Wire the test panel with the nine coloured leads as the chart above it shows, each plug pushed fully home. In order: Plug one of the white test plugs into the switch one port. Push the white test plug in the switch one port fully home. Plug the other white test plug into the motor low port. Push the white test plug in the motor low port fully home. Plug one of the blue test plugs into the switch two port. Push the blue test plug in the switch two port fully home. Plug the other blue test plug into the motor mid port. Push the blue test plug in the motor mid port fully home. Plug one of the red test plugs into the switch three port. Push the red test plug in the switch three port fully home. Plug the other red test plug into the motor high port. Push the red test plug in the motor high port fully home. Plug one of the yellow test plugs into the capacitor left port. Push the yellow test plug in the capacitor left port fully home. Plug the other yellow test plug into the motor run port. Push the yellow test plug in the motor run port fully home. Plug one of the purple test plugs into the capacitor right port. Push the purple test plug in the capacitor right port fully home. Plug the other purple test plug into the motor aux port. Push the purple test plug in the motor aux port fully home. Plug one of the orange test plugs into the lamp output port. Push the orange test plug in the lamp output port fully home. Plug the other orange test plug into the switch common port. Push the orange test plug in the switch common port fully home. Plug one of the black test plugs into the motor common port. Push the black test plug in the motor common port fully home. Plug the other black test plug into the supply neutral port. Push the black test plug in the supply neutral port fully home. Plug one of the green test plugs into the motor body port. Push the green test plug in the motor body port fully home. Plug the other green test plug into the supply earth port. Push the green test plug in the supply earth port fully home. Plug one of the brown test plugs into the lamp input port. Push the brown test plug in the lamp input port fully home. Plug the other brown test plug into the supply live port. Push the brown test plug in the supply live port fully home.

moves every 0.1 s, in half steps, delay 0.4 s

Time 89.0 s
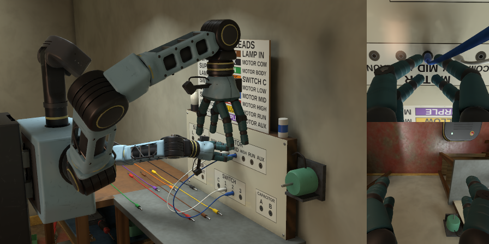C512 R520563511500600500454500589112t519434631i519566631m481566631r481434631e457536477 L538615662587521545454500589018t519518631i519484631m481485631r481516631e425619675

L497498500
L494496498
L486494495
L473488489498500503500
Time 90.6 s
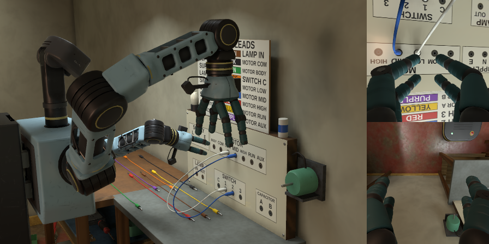C512 R520563511500600500454500589112t519434631i519566631m481566631r481434631e457536477 L513612670571541557437501578022t519519631i519481631m481481631r481519631e416616682

L407548628491448506500
L407546628492448504500
L407546628492448504500e449486514
L407546628492448504500
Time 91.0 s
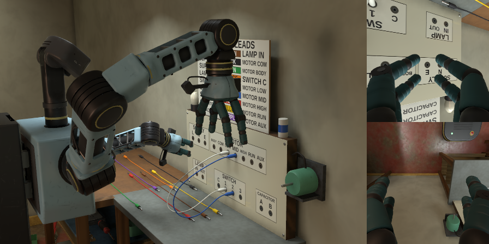C512 R520563511500600500454500589112t519434631i519566631m481566631r481434631e457536477 L498619691551546573418500557022t519519631i519481631m481481631r481519631e406617686

L407546628490448503500
L407546628489448502500
L406546627490448500500
L406546627490448500500
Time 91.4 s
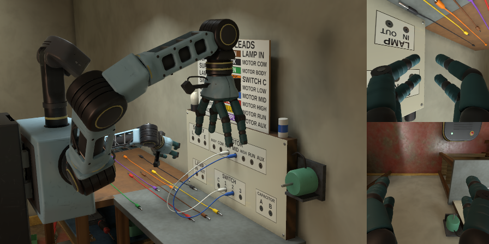C512 R519563511500600500454500589112t519434631i519566631m481566631r481434631e457536477 L483627712527551581405500531022t519519631i519481631m481481631r481519631e396616688

L406546627490448500500
L406546627490450500500
L407546625491450498500
L410548618492454497500
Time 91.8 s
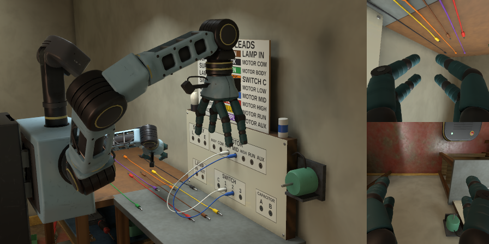C512 R519563511500600500454500589112t519434631i519566631m481566631r481434631e457536477 L467635733502557582400500503022t519519631i519481631m481481631r481519631e390614690

L419550606494458498500
L437554583496468499500
L454554560497480498500
L470546535498490499500
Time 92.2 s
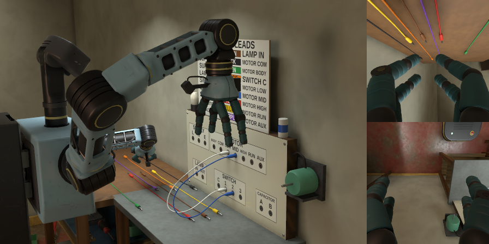C512 R519563511500600500454500589112t519434631i519566631m481566631r481434631e457536477 L452643754479561576403500474022t519519631i519481631m481481631r481519631e390614690

L483534519
L491518508
hold
L498502499
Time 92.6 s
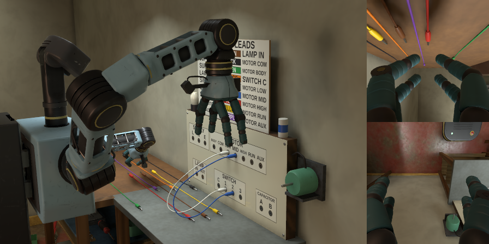C512 R519563511500600500454500589112t519434631i519566631m481566631r481434631e457536477 L440652770465564568411499455022t519519631i519481631m481481631r481519631e396614689

hold
hold
hold
hold
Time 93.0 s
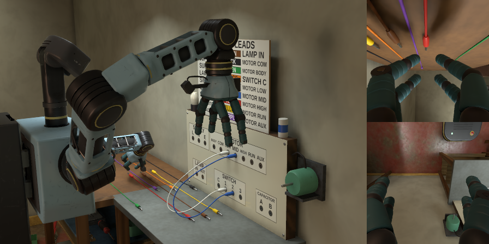C512 R519563511500600500454500589112t519434631i519566631m481566631r481434631e457536477 L438657772464564567412500453022t519519631i519481631m481481631r481519631e397615689

hold
L500498497
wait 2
L499508502
L495518506
L492532514
L491540518501502498500
L491542518
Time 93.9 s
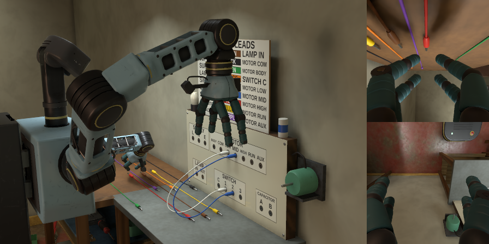C512 R519563511500600500454500589112t519434631i519566631m481566631r481434631e457536477 L438657772464564568411500454022t519519631i519481631m481481631r481519631e397615689

L493536512t500497500i500504500m500504500r500497500
L495526506t500496499i500505499m500505499r500495499
L496516502t500497500i500503500m500503500r500497500
L497508500t500497499i500504499m500505499r500495499
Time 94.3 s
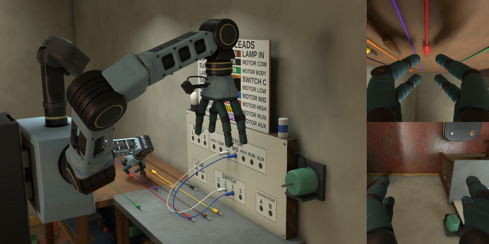C512 R519563511500600500454500589112t519434631i519566631m481566631r481434631e457536477 L437662775465564568411500454022t519519631i519481631m481481631r481519631e399616688

L498504499t500494498i500509497m500509497r500491497
Lt500500501i500500501m500499500r500501500
Lt500497501i500502501m500503501r500497501
Lt500502501i500497501
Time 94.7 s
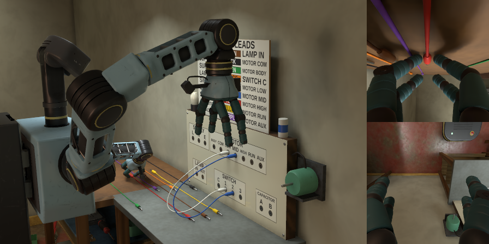C512 R519563511500600500454500589112t519434631i519566631m481566631r481434631e457536477 L437667776465564568411500454015t519515631i519484631m481484631r481516631e401617687

L499504502500500500500
Lm500504500r500496500
Lm500505500r500495500
Lm500505500r500495500
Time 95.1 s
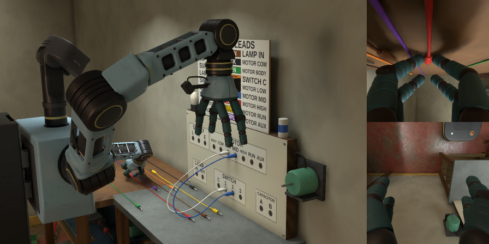C512 R519563511500600500454500589112t519434631i519566631m481566631r481434631e457536477 L437667776465564568411500454010t518514631i519487631m481488631r481512631e401617687

Lt500499500i500501500m500502499r500498499
Lt500495498i500506498m500506496r500494496
Lt500492497i500511496m500511494r500488494
Lt501491497i500513495m500512494r500487494
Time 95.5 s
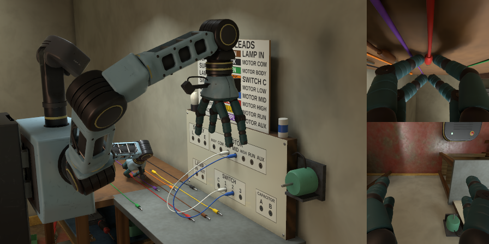C512 R519563511500600500454500589112t519434631i519566631m481566631r481434631e457536477 L437667776465564568411500454011t518514631i519487630m481493631r481507631e402617687

L496502499m500512494r500488494
L496496499r500488494
L497490498i500513495
L498478499
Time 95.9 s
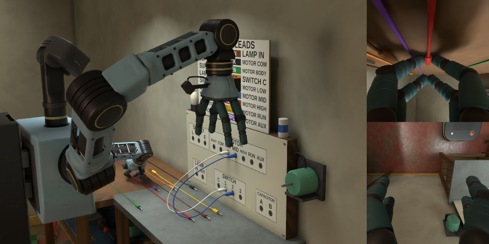C512 R520563511500600500454500589112t519434631i519566631m481566631r481434631e457536477 L437667776465564568411500454008t518512630i519488630m481494630r481506630e402617687

L498466499t500496498i500508497m500508496r500492496
L498458499t500498499i500504498m500504498r500496498
L498458499
L498464499
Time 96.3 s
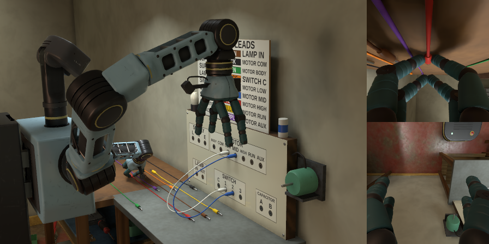C512 R520563511500600500454500589112t519434631i519566631m481566631r481434631e457536477 L437666776465564568411500454007t519512630i519489630m481494630r481505630e401617687

L498472499
hold
hold
hold
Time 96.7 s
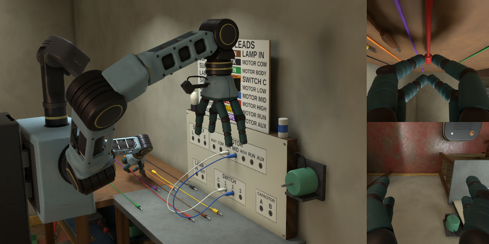C512 R519563511500600500454500589112t519434631i519566631m481566631r481434631e457536477 L437660776465564568411500454008t519513630i519488630m481493630r481506630e399615688

hold
B500501500
B502508500
Li501505499 B506521500
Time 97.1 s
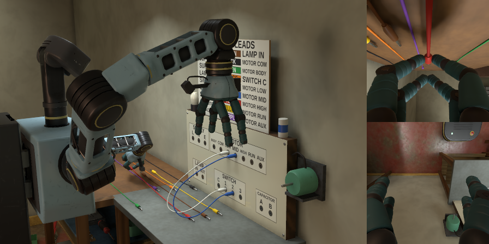C512 R519563511500600500454500589112t519434631i519566631m481566631r481434631e457536477 L437657776465564568411500454008t519513630i519488630m481493630r481506630e398614689

Li501505499 B510535500
Li501505498 B513546500
Li501505498 B515552500
Li502505498 B515553500
Li502505498 B514549500
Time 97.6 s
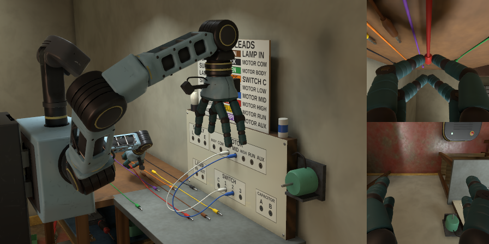C512 R519563513500600501454499589112t519434631i519566631m481566631r481434631e456536481 L436656779465564569411500454008t519513630i519488630m481493630r481506630e398614693

Li502505498 B511540499
L499492492i502505498 B508527499
Li502505498 B504513500
Lt499498499i502505498
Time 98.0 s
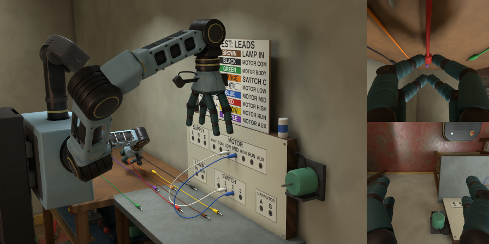C512 R514562538500600500454500589112t519434631i519566631m481566631r481434631e452536503 L431658803465565568411500454008t519513630i519488630m481493630r481506630e393614715

Li502505498
Li502505498
Li502504498
Li502504498
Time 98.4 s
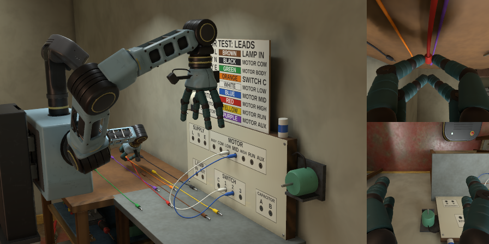C512 R511562551500600499454500589112t519434631i519566631m481566631r481434631e449537515 L429658816465565568411500454008t519513630i519488630m481493630r481506630e390614728

Li502504498
Li502504499
Li502504499
Li502504499
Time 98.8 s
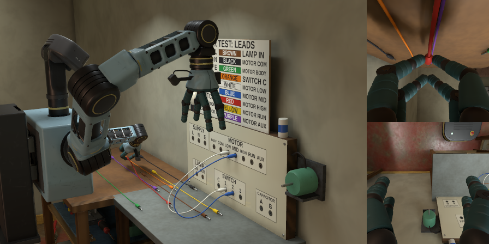C512 R511563549500600500454500589112t519434631i519566631m481566631r481434631e449536515 L429657814465564568411500454008t518513630i519489630m481493630r481506630e390614727

Li502505498
Li502505498
Li502505498
Li502504498
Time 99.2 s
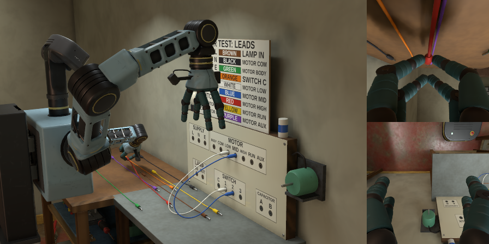C512 R511563550500600500454500589112t519434631i519566631m481566631r481434631e449536515 L429657815465564568411500454009t518513630i519488630m481493630r481506630e390614727

L488496499i502504499
L474496501500498500500i502504499
L450496502500496500500i502504499
L425496503500494500500i502505498
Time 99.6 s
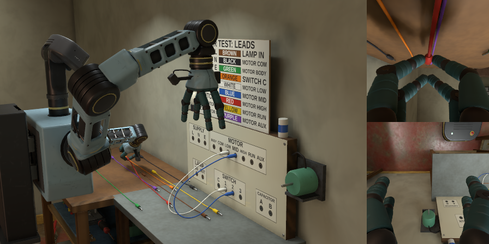C512 R511563550500600500454500589112t519434631i519566631m481566631r481434631e449536515 L429657815465564568411500454008t518513630i519489630m481493630r481506630e390614727

L404498500500494500500i502505498
L392504496500492500500t500497500i502505498m500506498r500495498
L400514496500492500500t500496499i502507497m500507497r500493497
L413526502t500495498i502508496m500509496r500492496
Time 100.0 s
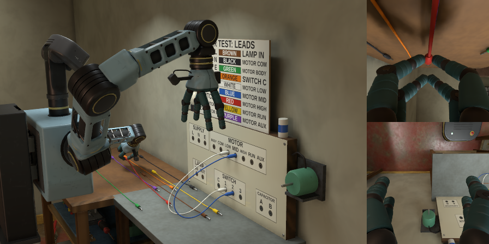C512 R511563550500600500454500589112t519434631i519566631m481566631r481434631e449536515 L426657815464564568411500454009t518513630i519488630m481493630r481506630e387614728

L437536507t500496499i502507498m500507497r500493497
L459538514499496502500t500498499i502504499m500505498r500495498
L478534513i502504499
L488522509t500497499i502504498
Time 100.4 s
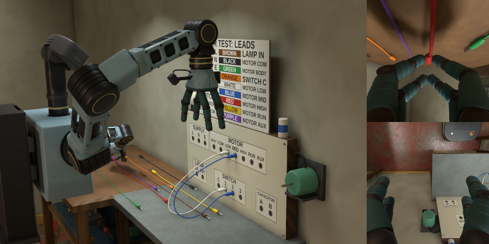C512 R511563550500600500454500589112t519434631i519566631m481566631r481434631e449536515 L409658815462564567413500450008t518513631i519489630m481494630r481506630e373612729

L495512504t500499500i501502499m500502499r500498499
Lt500501500i500499500m500499500r500501500
Lt500503500i500497500m500497500r500503500
Lt500505500i500495500m500495500r500505500
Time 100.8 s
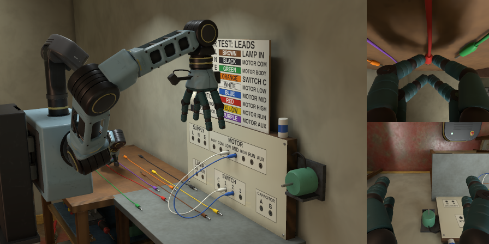C512 R511563550500600500454500589112t519434631i519566631m481566631r481434631e449536515 L401664817460564566414500448008t518513630i519489630m481494630r481506630e370612728

Li500495500m500490500r500510500
Li500496501r500510501
Li500497501m500493501
hold
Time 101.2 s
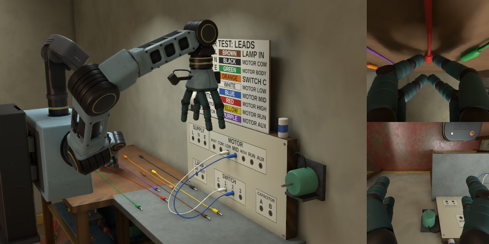C512 R511563550500600500454500589112t519434631i519566631m481566631r481434631e449536515 L401666818460564565415500448011t518514631i519488630m481492630r481508631e371613728

Lt501500500r500502500
Li500499500
Lm500499500
hold
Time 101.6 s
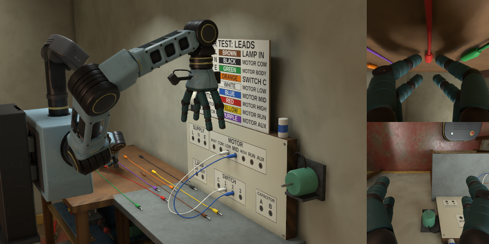C512 R511563550500600500454500589112t519434631i519566631m481566631r481434631e449536515 L401666818460564565415499448020t518519631i519483631m481483631r481517631e371613728

hold
L500490497
L500480497
L502460494
L506444489501502498500
L527434478501510498500
L549436465500520500500
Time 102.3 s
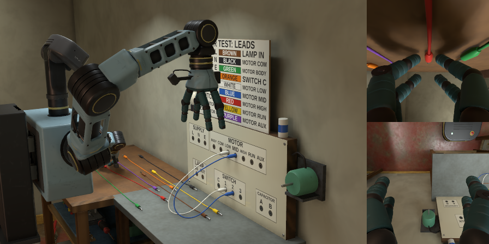C512 R511563550500600500454500589112t519434631i519566631m481566631r481434631e449536515 L401665818460564565415499448021t519519631i519481631m481481631r481519631e371613728

L584450446500534500500
L609466430500546500500
L626480417500560500500
L632490407500570500500
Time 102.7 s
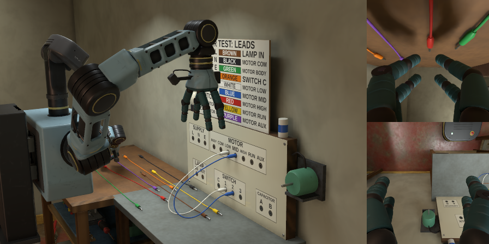C512 R511563550500600500454500589112t519434631i519566631m481566631r481434631e449536515 L403657816462564567413500451021t519519631i519481631m481481631r481519631e368610729

L628494399498578499500
L622496392498584499500
L612498389498588499500
L603498388498590499500
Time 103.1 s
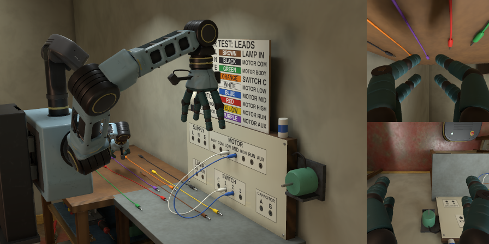C512 R511563550500600500454500589112t519434631i519566631m481566631r481434631e449536515 L422651805481564575403500476021t519519631i519481631m481481631r481519631e364607729

L590498388498592499500
L579498389498592499500
L568498391498592499500
L561498390497592500500
